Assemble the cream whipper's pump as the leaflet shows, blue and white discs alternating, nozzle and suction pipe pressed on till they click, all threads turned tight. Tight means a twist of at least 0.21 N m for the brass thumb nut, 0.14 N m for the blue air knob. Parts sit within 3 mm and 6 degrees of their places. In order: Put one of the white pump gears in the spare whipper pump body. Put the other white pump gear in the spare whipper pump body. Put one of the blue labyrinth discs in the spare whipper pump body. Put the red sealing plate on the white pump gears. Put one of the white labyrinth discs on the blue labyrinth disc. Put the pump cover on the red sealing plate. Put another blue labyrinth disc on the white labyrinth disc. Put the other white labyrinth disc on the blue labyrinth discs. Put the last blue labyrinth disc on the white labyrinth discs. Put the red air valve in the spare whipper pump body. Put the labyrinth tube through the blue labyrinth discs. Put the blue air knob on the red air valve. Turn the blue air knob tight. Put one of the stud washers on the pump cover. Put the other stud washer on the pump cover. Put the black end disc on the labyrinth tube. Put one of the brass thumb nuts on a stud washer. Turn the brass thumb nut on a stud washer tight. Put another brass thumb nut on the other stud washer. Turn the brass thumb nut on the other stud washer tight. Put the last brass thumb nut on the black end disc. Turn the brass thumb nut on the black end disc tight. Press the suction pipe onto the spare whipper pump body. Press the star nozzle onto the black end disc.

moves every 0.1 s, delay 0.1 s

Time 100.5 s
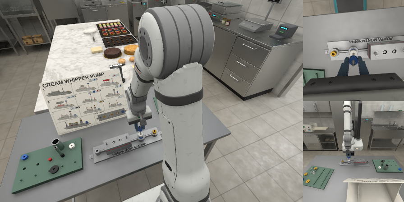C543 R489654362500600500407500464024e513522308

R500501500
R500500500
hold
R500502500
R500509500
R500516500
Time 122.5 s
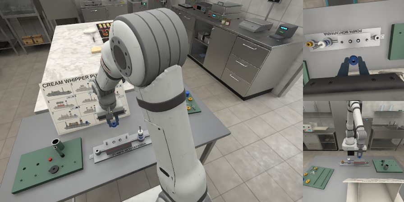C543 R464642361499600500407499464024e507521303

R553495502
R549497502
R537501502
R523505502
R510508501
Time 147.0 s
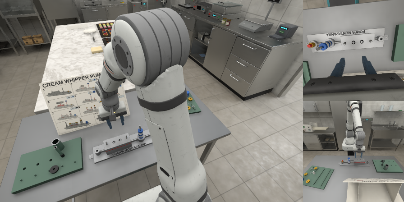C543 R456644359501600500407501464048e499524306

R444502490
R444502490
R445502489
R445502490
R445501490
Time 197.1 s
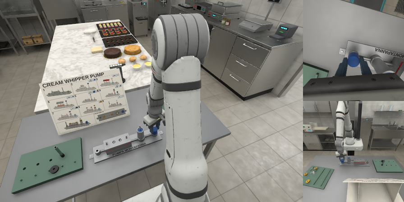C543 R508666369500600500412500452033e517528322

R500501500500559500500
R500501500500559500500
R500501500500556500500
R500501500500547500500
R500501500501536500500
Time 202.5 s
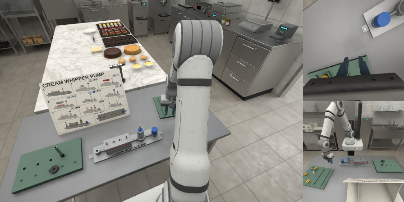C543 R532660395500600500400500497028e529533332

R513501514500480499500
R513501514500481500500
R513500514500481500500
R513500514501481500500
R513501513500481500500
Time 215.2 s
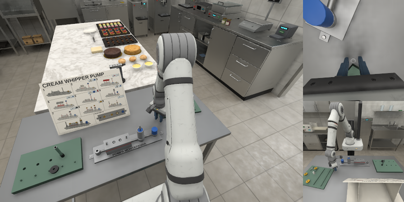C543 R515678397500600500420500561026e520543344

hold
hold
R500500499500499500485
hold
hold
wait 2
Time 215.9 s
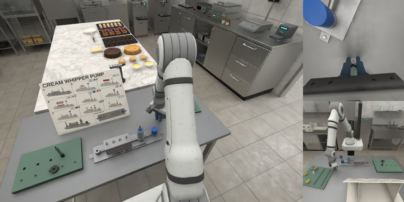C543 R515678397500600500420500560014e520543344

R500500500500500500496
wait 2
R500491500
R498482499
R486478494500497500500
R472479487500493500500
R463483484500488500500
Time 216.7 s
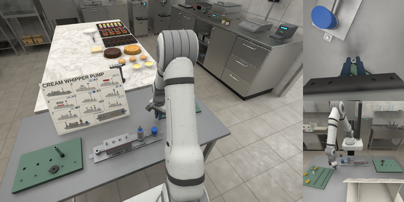C543 R511672396500600500418500558014e517538338

R460486482500483500500
R456488480500481501500
R452488478500481501500
R451487474500481500500
R452487471499480500500
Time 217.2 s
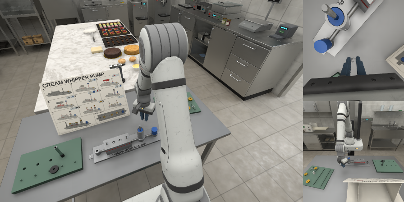C543 R489664385500600501405500530014e507532328

R454487467499480501500
R457487464499481501500
R460487461500481500500
R463487459500481500500
R466488458500480501500
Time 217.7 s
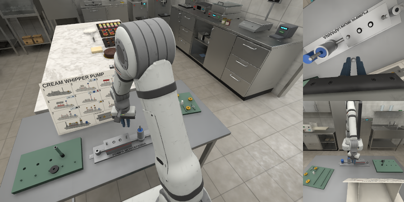C543 R466658367500600501400500495014e499527314

R469489460499480501500
R474492464499482500500
R477495470499485500500
R483499477500491500500
R488503483
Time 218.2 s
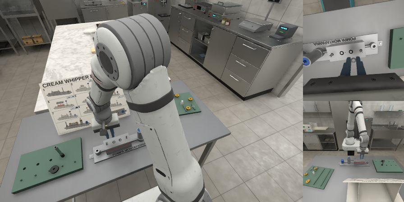C543 R452653348500600500406500465014e496525305

R493506491
R497508497
hold
R501502500
hold
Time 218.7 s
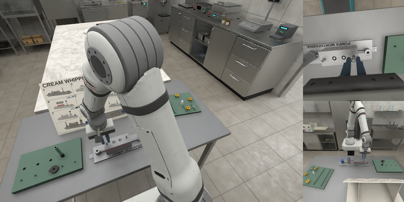C543 R449656345500600500407500464014e494525305

R500500500
hold
R499502501
R499503502
R499504502
R500505501
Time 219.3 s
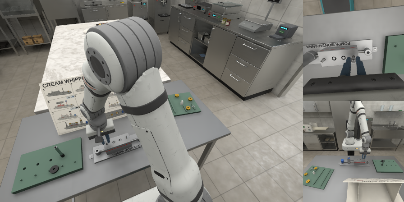C543 R449657345500600500407500464014e493526306

R500505500
R500505500
R500505500
R501505500
R500505500
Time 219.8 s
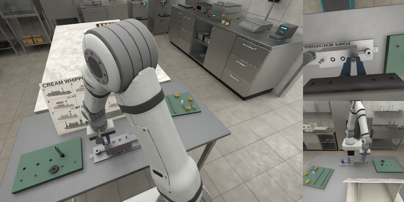C543 R449660345500600500407500464014e491527307

R500505500
R500505500
R500504500
hold
R500501500
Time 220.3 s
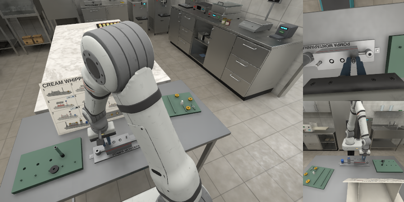C543 R449662346500600500407500464014e490528308

hold
hold
R500500499500499500511
hold
hold
hold
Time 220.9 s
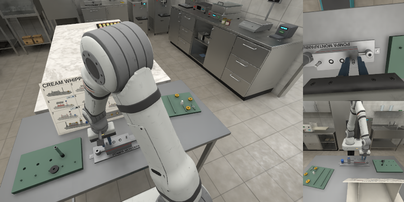C543 R449662345500600500407500463025e490528308

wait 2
R500494500
R502486501
R508474506
R515466513
R527471523
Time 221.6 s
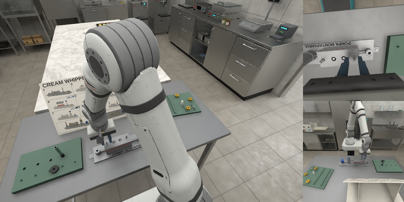C543 R451655347500600500407500463025e497524305

R537484531500501500500
R542496536
R543503537
R544506536
R544507536
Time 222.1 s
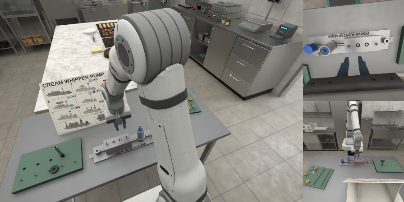C543 R470650364499600500407499464025e506524310

R544508536
R545508536500501499500
R546508535
R546507533
R547507532
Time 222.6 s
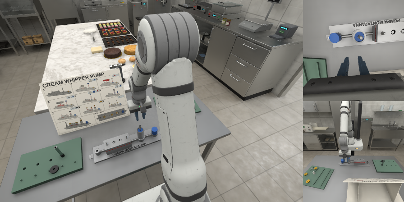C543 R494653382500600499406499465025e514527321

R547507531
R548508530
R549507529
R550507527
R550507526
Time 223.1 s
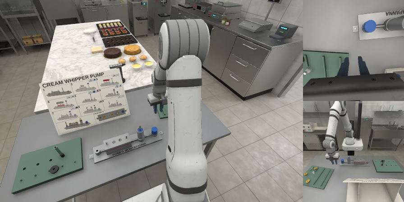C543 R519657398500600500406499465025e525533332

R551507525500501500500
R551507523
R552507522
R552507522501501499500
R552507522
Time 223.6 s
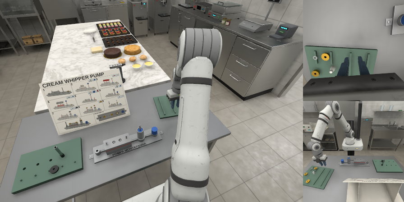C543 R545661410499600499406499465025e538541342

R552507522
R550508521
R546510519
R533511513
R519511508
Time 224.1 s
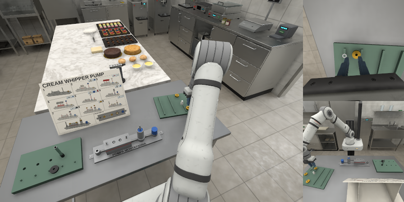C543 R571666421499600500406499466025e550552349

R507507503
hold
hold
hold
hold
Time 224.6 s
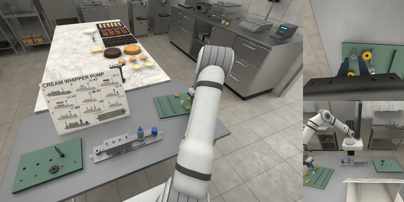C543 R574668422500600500406500466025e551554350

R500500500
R500504500
R500510499
R500514499
R500513499
R500509500
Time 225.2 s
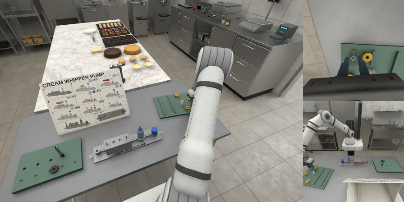C543 R574672422500600500406500466025e552556352

hold
hold
R500499500500500500486
hold
hold
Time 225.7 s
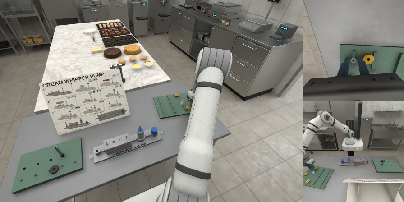C543 R574674422500600500406500466019e552557352

hold
hold
R500500499500500500495
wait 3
R500494500
R498488499
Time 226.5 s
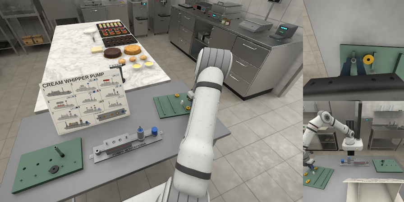C543 R574674422500600500406500466015e552556352

R484482493
R468480485
R456481479
R452484476
R451487475
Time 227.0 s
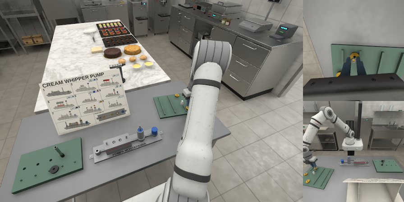C543 R560665415500600500406500466015e542545344

R450488475
R449489475
R450489476500499500500
R450488475
R450488475
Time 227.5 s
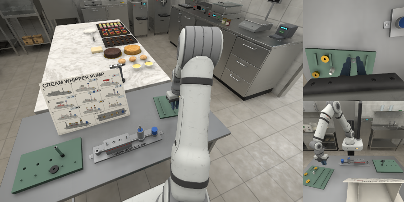C543 R534659402501600500406501465015e529534334

R451488474
R451488473499499501500
R452488472
R453488471
R453488470
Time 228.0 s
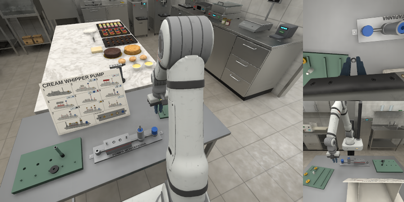C543 R508652388500600500406500465015e518527322

R454488468
R456488466
R459489463
R461491460
R463495458500499501500
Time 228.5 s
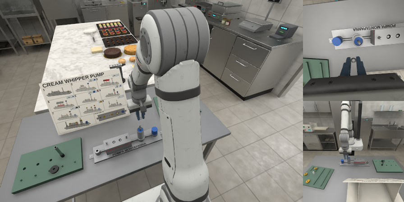C543 R486646371501600500406501465015e512522308

R467506461
R473518468
R483524481
R493522492
R499516498
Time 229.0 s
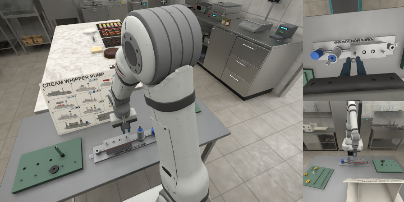C543 R472653355500600500407500464015e506522306

R500511500
hold
R500502500
hold
hold
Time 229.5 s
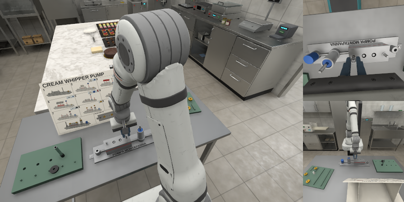C543 R472657355500600500407500464015e504523308

hold
R500502501
R500504501
R500505501
R500505500
R500505499
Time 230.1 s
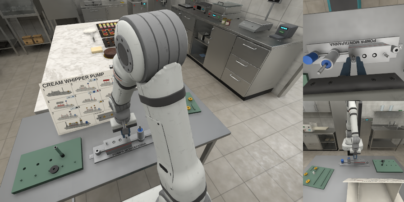C543 R472658355500600500407500464015e503524310

R500505499
R500505500
R500505500
R500505500
R500504500
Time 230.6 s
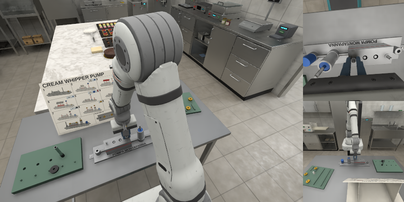C543 R472661355500600500407500464015e502525311

R500503500
hold
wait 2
R500499500500500500510
hold
R500500500
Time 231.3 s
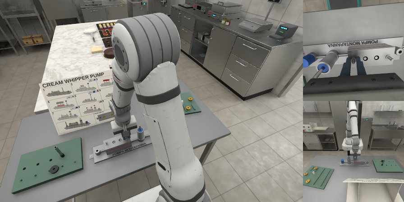C543 R472662355500600500407500464015e502526312

hold
hold
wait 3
R500494500
R499486499
R494474494
